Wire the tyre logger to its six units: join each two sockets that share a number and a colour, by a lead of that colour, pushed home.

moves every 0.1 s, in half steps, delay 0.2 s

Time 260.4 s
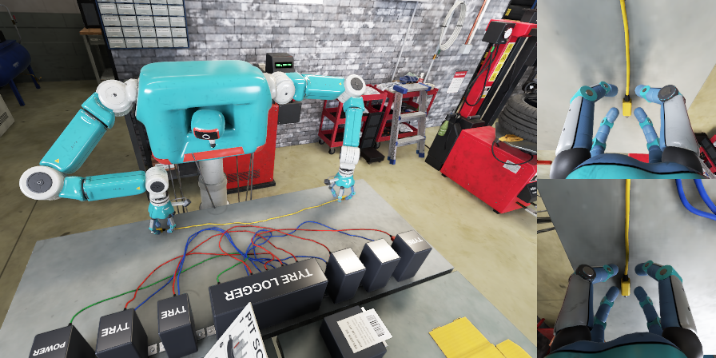C537 R415688418493600498454495411036t500475623i525500623m500525623r475500623e350625398 L591688474506600502407505537037t500525623i525500623m500475623r475500623e591588529

R500504500 L500506500
R500502500 L500502500500498500500
hold
hold
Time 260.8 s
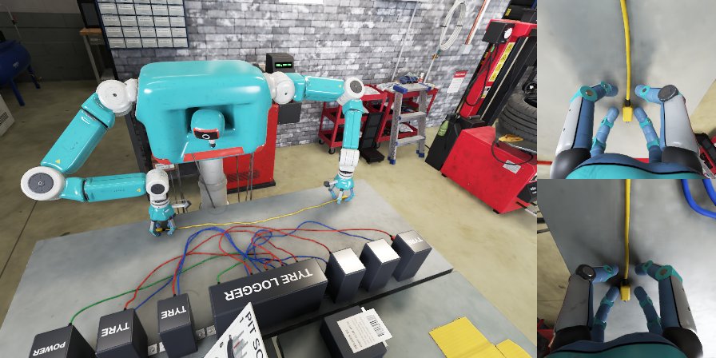C537 R415690418493600498454495411036t500475623i525500623m500525623r475500623e350626399 L591690474506600502407505537037t500525623i525500623m500475623r475500623e591591529

Rt500504500i496500500m500497500r504500500 Lt500497500i496500500m500504500r504500500
R500498500t500512500i488500500m500489500r512500500 L501498503t500489500i489500500m500511500r512500500
Li489500500m500512500
Rt500506500i494500500m500493500r505500500 Lt500498499i495500498m500505498r505500498
Rt500501499i498500499m500499499r502500499 Lt500494496i489500494m500512494r512500493
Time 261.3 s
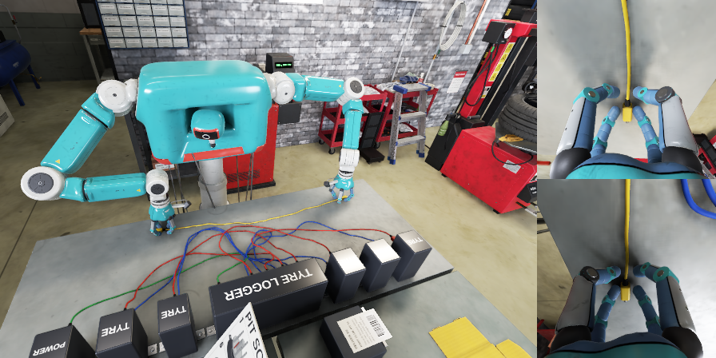C537 R415690418493600498454495411024t500483624i519500624m500520623r481500624e350626399 L591690474506600502407505536025t500519623i519500623m500480623r481500624e591591529

Rt500507497i490500495m500490495r511500495 Lt500490494i484500490m500518489r519500489
Rt500512494i483500491m500482491r519500490 Lt500488494i484500491m500519489r520500489
Rt500514492i480500488m500478488r523500487 Lt500492496
Lm500519490
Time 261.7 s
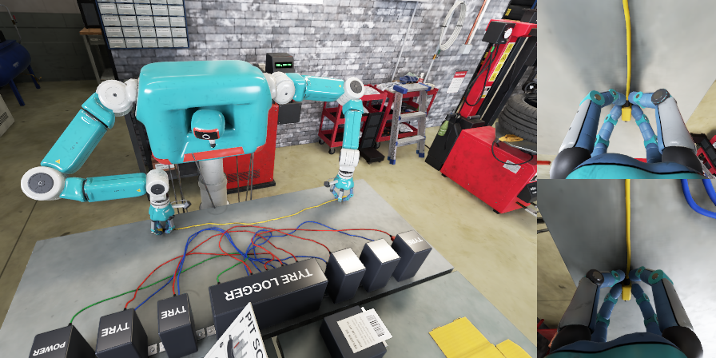C537 R415690418493600498454495411014t500489622i512500622m500516623r484500623e350626399 L591690474506600502407505536014t500512620i509500619m500485622r484500622e591591529

R500494500500498500500 L498494499
R501476496500494500500t500510494 L500476494500506500500
R504452489500490500500 L503452486501512498500
R515434478500482500500e516464463 L503434475501518498500
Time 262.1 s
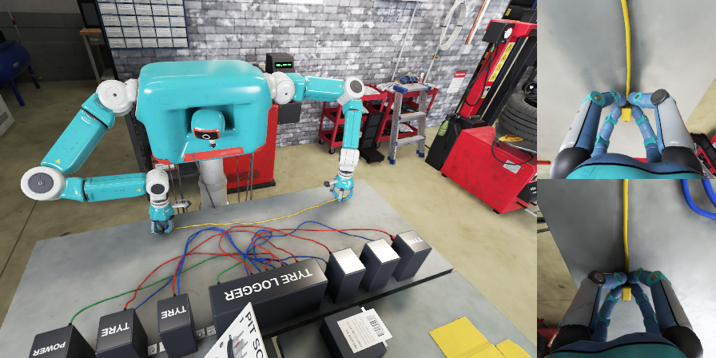C537 R415689418493600498455495411011t500491621i510500621m500516622r485500623e350626399 L591690474506600502407505536013t500512620i509500619m500485622r484500622e591590529

R526426471500472500500e529458455 L502428467501526498500
R537440469499466502500e542464456 L497442461501534498500
R546460468499464502500 L492462457501536498500
R550474469499464502500 L489476453500536500500
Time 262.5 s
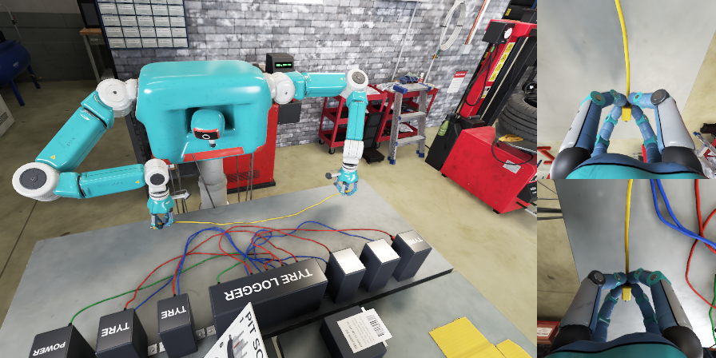C537 R419676413494600497470495405011t500491621i510500621m500516622r485500623e353619392 L592676468508600502414506551013t500512620i509500619m500485622r484500622e592582527

R553482471499464502500 L488482453500536500500
R555486471497462501500 L487484455501538498500
R555488471498462499500 L487488455501538498500
R555490471498462499500 L487490455501536498500
